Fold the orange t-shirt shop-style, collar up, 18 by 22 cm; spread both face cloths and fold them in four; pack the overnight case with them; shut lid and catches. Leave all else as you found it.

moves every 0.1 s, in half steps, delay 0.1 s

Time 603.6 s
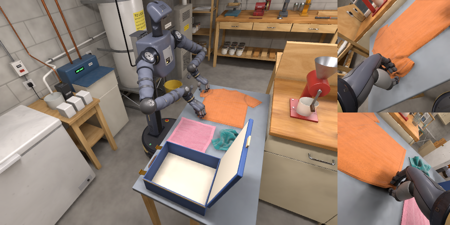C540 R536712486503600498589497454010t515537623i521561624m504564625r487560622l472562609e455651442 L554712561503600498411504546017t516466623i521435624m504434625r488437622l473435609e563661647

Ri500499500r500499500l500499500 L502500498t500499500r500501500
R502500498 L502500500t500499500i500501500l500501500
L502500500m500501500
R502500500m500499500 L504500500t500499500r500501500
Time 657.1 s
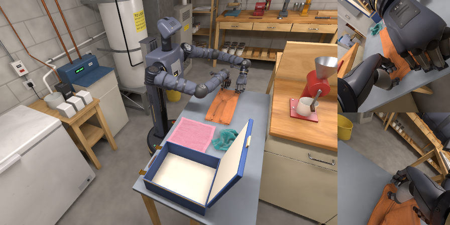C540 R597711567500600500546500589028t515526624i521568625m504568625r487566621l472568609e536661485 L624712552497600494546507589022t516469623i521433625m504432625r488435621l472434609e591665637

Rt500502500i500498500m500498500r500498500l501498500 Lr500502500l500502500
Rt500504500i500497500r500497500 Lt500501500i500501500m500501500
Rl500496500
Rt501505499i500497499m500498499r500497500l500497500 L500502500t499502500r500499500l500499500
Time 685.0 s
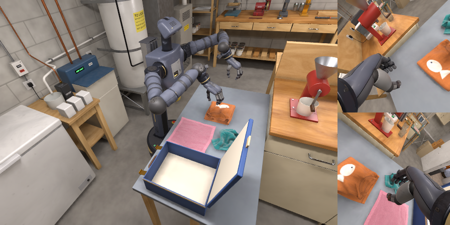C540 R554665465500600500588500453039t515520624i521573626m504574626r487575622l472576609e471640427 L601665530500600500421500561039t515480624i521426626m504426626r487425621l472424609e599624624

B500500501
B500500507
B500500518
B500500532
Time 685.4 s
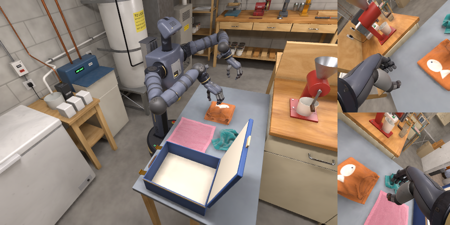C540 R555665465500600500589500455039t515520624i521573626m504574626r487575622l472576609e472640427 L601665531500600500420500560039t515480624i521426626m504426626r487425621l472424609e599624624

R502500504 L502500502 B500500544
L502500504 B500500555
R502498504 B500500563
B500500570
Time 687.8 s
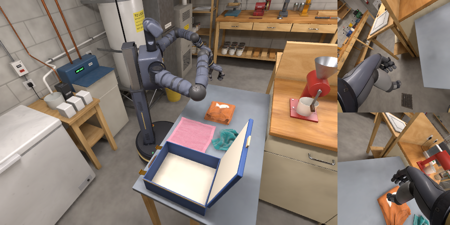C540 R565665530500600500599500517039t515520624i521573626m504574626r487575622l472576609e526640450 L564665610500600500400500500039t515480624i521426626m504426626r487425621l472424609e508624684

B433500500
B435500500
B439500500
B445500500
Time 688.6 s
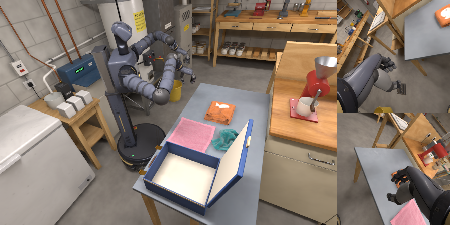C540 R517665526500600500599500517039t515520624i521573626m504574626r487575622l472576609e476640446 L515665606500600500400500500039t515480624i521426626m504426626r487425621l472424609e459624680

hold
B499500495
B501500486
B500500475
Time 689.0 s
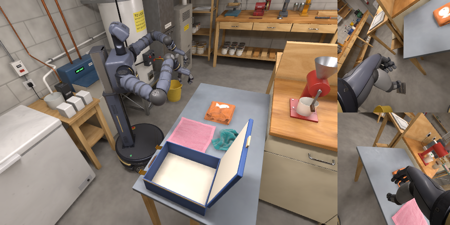C540 R514665525500600500599500516039t515520624i521573626m504574626r487575622l472576609e470640445 L513665605500600500400500501039t515480624i521426626m504426626r487425621l472424609e455624679

R498498496 L498498496 B500500467
B500500459
R500500498 B500500452
B500500445
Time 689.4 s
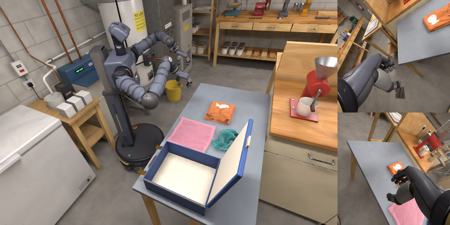C540 R510665512500600500600500506039t515520624i521573626m504574626r487575622l472576609e461640439 L517665592500600500401500511039t515480624i521426626m504426626r487425621l472424609e464624673

R500500498 L500500498 B500500439
B500500433
R498500498 B500500428
B500500424
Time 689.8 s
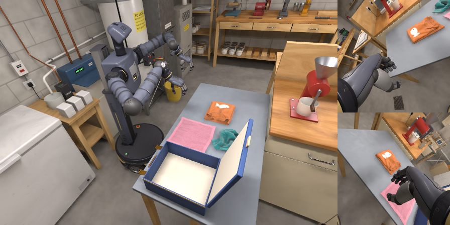C540 R499665490500600500599500487039t515520624i521573626m504574626r487575622l472576609e438640428 L521665568500600500404500529039t515480624i521426626m504426626r487425621l472424609e484624658

B500500421
L500500498 B500500418
B500500417
B500500417
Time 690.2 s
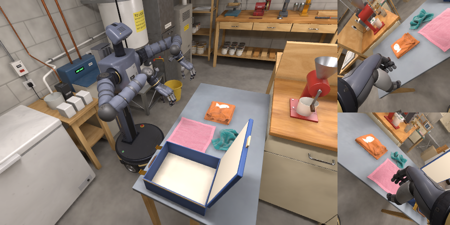C540 R480665467500600500593500464039t515520624i521573626m504574626r487575622l472576609e406640421 L519665536500600500414500551039t515480624i521426626m504426626r487425621l472424609e504624633

R498500500 B500500418
B501500419
B501500422
B500500426
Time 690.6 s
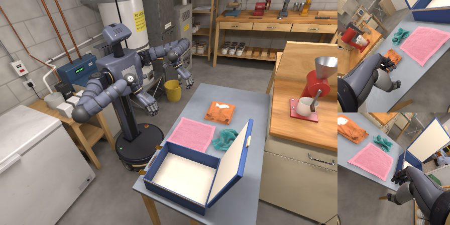C540 R455665448500600500582500443039t515520624i521573626m504574626r487575622l472576609e372640421 L510665505500600500429500571039t515480624i521426626m504426626r487425621l472424609e519624603

B500500431
B500500436
L500498502 B500500443
L502500502 B500500450
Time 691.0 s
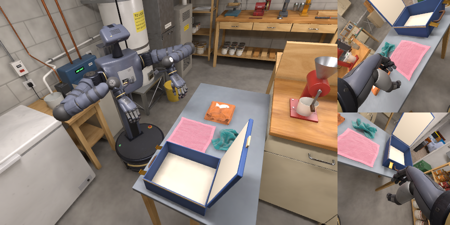C540 R431665437500600500569500427039t515520624i521573626m504574626r487575622l472576609e343640428 L497665482500600500445500583039t515480624i521426626m504426626r487425621l472424609e526624575

R502498500 B500500458
R502498502 B500500465
L500500502 B500500474
R502500502 B500500483
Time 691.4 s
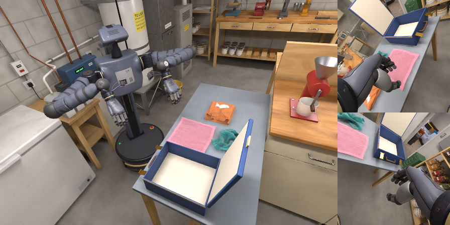C540 R416665433500600500559500420039t515520624i521573626m504574626r487575622l472576609e327640435 L487665470500600500455500589039t515480624i521426626m504426626r487425621l472424609e527624557

L502500504
B505500499
B514500501
B525500500
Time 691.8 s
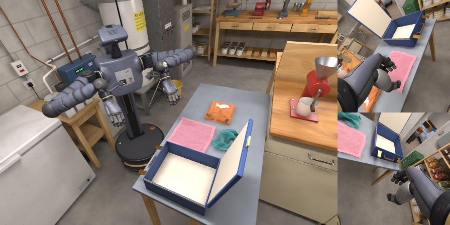C540 R414665432500600500558500418039t515520624i521573626m504574626r487575622l472576609e323640437 L486665468500600500457500590039t515480624i521426626m504426626r487425621l472424609e527624553

B536500500
R503504494 B547500500
B555500500
B560500499
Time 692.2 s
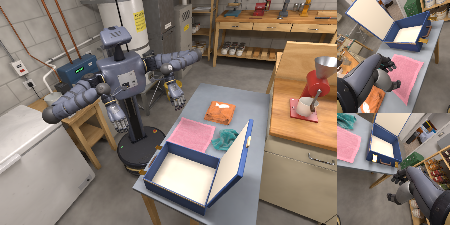C540 R423665417500600500558500419039t515520624i521573626m504574626r487575622l472576609e331640424 L495665454500600500457500590039t515480624i521426626m504426626r487425621l472424609e534624541

L502500498 B564500499
B567500500
B567500500
B565500500
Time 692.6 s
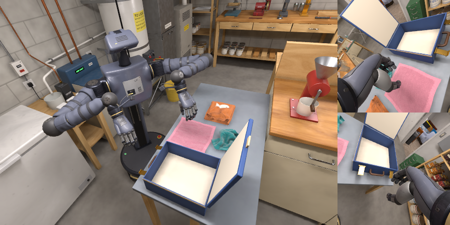C540 R437665393500600500558500418039t515520624i521573626m504574626r487575622l472576609e345640401 L509665429500600500457500590039t515480624i521426626m504426626r487425621l472424609e548624517

B560500500
B554500500
B546500500
B537500500
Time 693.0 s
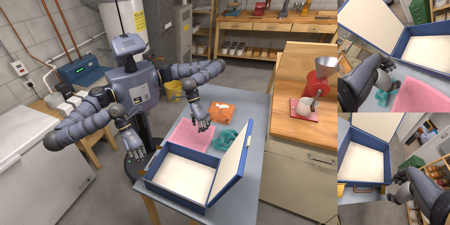C540 R450666371500600500558500418039t515520624i521573626m504574626r487575622l472576609e358640378 L522665407500600500457500590039t515480624i521426626m504426626r487425621l472424609e562624495

B526500500
B514500500
B505500503
B500500512
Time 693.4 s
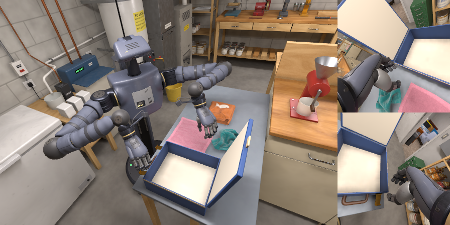C540 R455666362500600500558501418039t515520624i521573626m504574626r487575622l472576609e364640368 L527666399500600501457499590039t515480624i521426626m504426626r487425621l472424609e568624484

B499500526
R504500502 B499500541
L506502501 B500500553
B500500562
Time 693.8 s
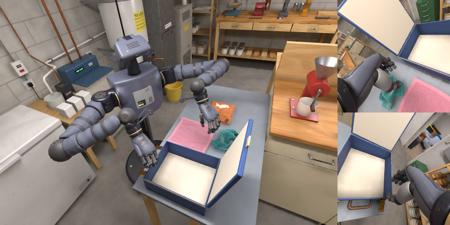C540 R466665366500600500565500424039t515520624i521573626m504574626r487575622l472576609e372640364 L534665408500600500449500586039t515480624i521426626m504426626r487425621l472424609e568624493

R502498502 B500500569
B500500574
B500500576
L500500502 B500500574
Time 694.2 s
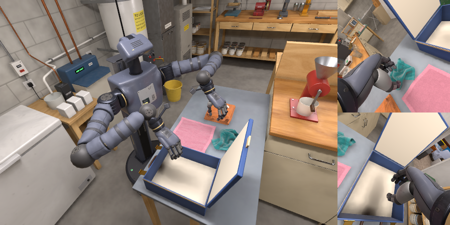C540 R491665376500600500579500439039t515520624i521573626m504574626r487575622l472576609e399640354 L549665432500600500433500574039t515480624i521426626m504426626r487425621l472424609e564624521

B500500570
B500500564
B500500555
R498500498 B500500543
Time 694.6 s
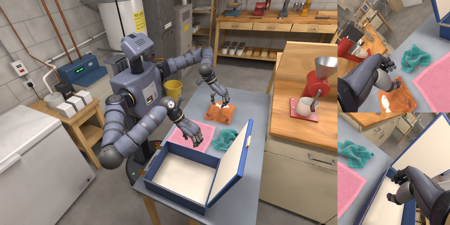C540 R513665391500600500590500456039t515520624i521573626m504574626r487575622l472576609e429640351 L558665457500600500419500559039t515480624i521426626m504426626r487425621l472424609e555624548

L500500496 B500500530
B500500516
R496500496 L498500496
hold
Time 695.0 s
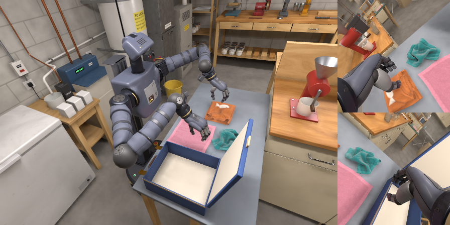C540 R520665397500600500593500463039t515520624i521573626m504574626r487575622l472576609e442640351 L560665467500600500415500552039t515480624i521426626m504426626r487425621l472424609e548624560

hold
hold
hold
R509504507500504498500m500499500r500499500l500499500 L505506493498514500500i500501500m500501500r500501500
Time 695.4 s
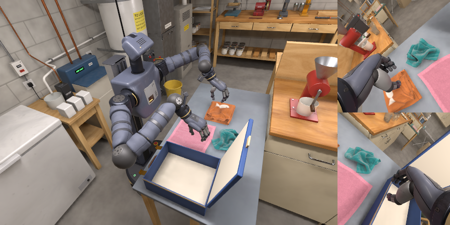C540 R520665397500600500593500463039t515520624i521573626m504574626r487575622l472576609e441640351 L560665466500600500415500552039t515480624i521426626m504426626r487425621l472424609e548624560

R516510514498508498500t500501500i500499500r500498500 L511514487498530500500t500498500r500502500l500501500
R520514520498510498500m500498500 L515518486496536498500t500499500m500502500
R520514520498510498500t501500500l500498500 L517518486496536498500i500501500m500501500l500502500
R518514518498510496500t500505499i500497499m500498499 L515516486496536500500t500499500i500501500m500501500
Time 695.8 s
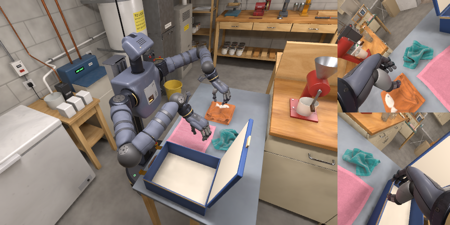C540 R523667400501600499591499458037t515521624i521573626m504573626r487573622l472576609e446641352 L562668463500600498427501569037t515479624i521427626m504427626r487427621l472425609e548627562

R518512516498510496500t500502500i500498500r500499500 L512516484496536500500r500501500
R520512518498510498500t500504499i500497499m500498499 L512516484496536498500t500495499i500503499m500502499
R520512518498510498500t500500501i500499500m500499500r500498500l500499500 L513518486496536500500t499500500i500501500m500501500r500502500l500501500
R520512518500510496500t500504500i500498500 L515518486496536500500t500496499i500503499m500502499
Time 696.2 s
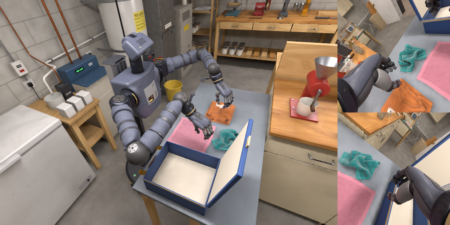C540 R528670404503600497587496450031t515524624i521570625m504571625r487572622l472574609e455642356 L565672460499600496451503587032t515476624i521429625m504429625r487428621l472426609e548632563

R518514518500510496500t500500501i500500501m500499501r500498500l500498500 L514518484496536498500t499500500i500501500m500502500l500502500e503512494
R518514518498510498500t500505499i500498500m500498500 L512516483496536498500t500495500i500502500m500501500e505512489
R518512518498510498500t500499500i500499500m500498500r500498500l500498500 L512516484498536498500t500500501m500501501r500501500e506516485
R520512518498510496500 L515518486496536500500t500495499i500502500m500501500e508518479
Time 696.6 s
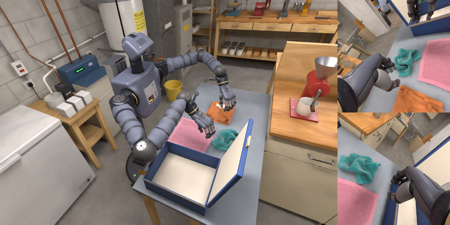C540 R532673407505600496583494445028t515526624i521569625m504569625r487570622l472572609e461643358 L568675456499600494473506596029t515474624i521431625m504430625r487429621l472428609e549634562

R520514518498510496500t500498500l500498500 L514518484496538500500t500501500i500501500m500502500r500502500l500501500
R520512518498510498500t500504500i500498500 L514518484496538498500
R520512518498510498500t500502500i500499500m500499500r500499500 L512516484498536498500i500499500m501500500l500502500
R518514518498510498500t500505499i500497499e528496519 L513516486498536498500t500497500i500501500m500501500r500501500
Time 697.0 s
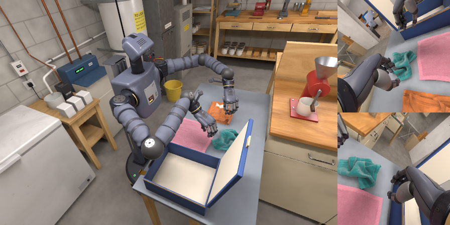C540 R536676411506600494579491439026t515527624i521567625m504569625r487569622l472570610e468645363 L571679453497600492500508600027t515474624i521432625m504432625r487431621l472428609e551639557

R518512518500510496500t500500501i500499500m500498500r500498500l501499500e526484519 L512518484496536498500t500499500r500501500l501502500
R518512518498510496500t500503500i500498500m500499500e524478515 L514518484496536500500t500495499i500502500m500502500
R520512516498510496500t500499501i500500501m500498500r500498500l500498500e524476517 L514518484498536500500t500501500r500502500
R520512518498510498500t500505499i500498500e529484523 L514516484496536498500t500497500r500501500l500501500
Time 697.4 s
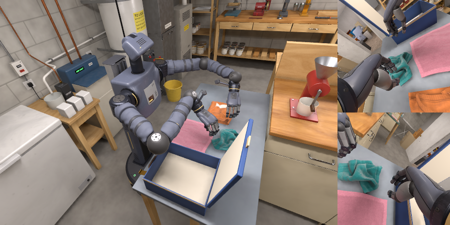C540 R540679415508599492574489433022t515529624i521565625m504567625r487567622l473569609e474642367 L574683450494599491527511596023t515471624i521433625m504433625r487432621l473431609e553644549

R518512518500510498500t500499500i500501500m500501500l500498500e527486523 L514516484496536498500t500501501i500501500m500501500r500502500l500501500
R518516516500510498500i500499500m500499500r500499500e527492521 L514518484498536498500t500496500i500502500m500501500
R518516514498510496500t500499500m499500500e525490523 L514516484498536498500t500501500m500502500l500502500
R514526513498510498500t500504499i500497500m500498500e525498523 L510520485498536500500t500496499
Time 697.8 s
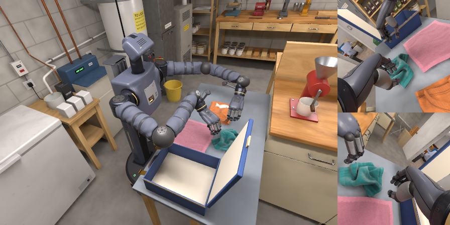C540 R544682418509599490568487428022t515529624i521565625m504566625r487566621l472567610e479639372 L577687446493599490551512585020t515470624i521435625m504434625r487434621l473431609e554647538

R514532513498512498500t499500500i500499500e523500522 L511518487496536500500t500501500r500501500
R511538511498512498500t500503500i500498500 L507524489496534500500t500497500i500501500
R511538509498512498500t500498501i501500500r500499500l500499500 L503526492498530500500t500502500
R509540507498512498500i500501500m500499500 L501530494500528500500t500498500m500501500
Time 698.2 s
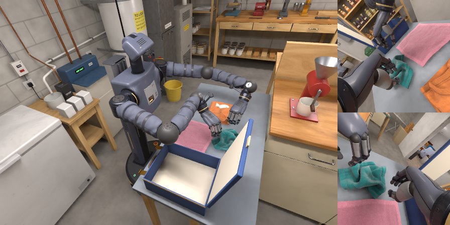C540 R547689421509599488561485423018t515531624i521563625m504565625r487565621l473567610e484640377 L579691444489599489571515569018t515469624i521436625m504435625r487435621l473433609e553649523

R509540507498510498500i500501500 L500530496498528502500t500502500i500499500m499500500r500501500l500501500
R509540509498510498500 L498530496498528502500i500500501m500501500
R511536509500510498500e515520522 L500528496498526502500
R507524505500508498500e510508515 L500518498500516500500i500501500
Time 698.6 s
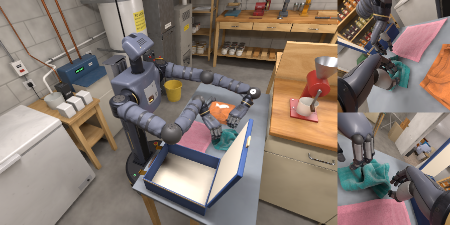C540 R549697422509599486555483418019t515530625i521564625m504564625r487564621l472566610e488645381 L579698443486599491583517552019t515470624i521435626m504436625r487436621l472434609e551650510

hold
R498500500500500500500
hold
hold
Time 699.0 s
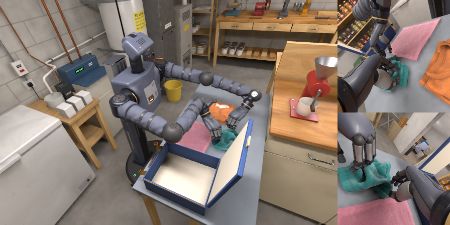C540 R550699422509598485553483417019t515530625i521564625m504564625r487564621l472566610e489646383 L578699443485599491586517548019t515470624i521437625m504436625r487436621l472434609e549650504

hold
R500512500 L500512500
R500524500 L500524502
R500530500 L500530502
R500528498 L502528500
